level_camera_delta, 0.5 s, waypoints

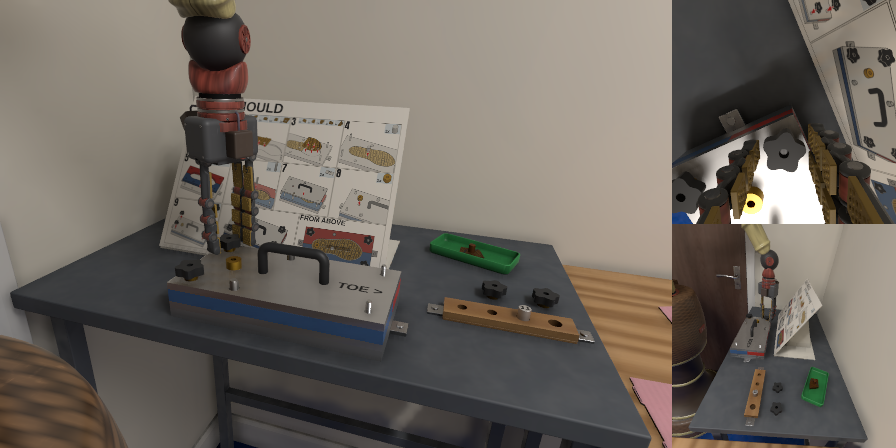R -157 243 587, 0 100 1, 62 0 78, 44. Camera 320, 1 35 94, 100 -3 0

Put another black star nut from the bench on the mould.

R509474498500494499500
